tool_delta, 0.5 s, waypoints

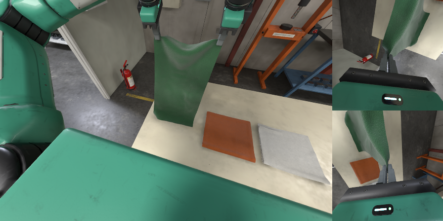R 205 188 457, 11 93 36, 25 -38 89, 4. L -36 195 524, 11 93 35, -18 37 -91, 4. Base. Head 17 54. Camera 1491, 0 82 58, 100 0 0

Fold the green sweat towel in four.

R491542436488500503496 L511451439512501509496 B500500500
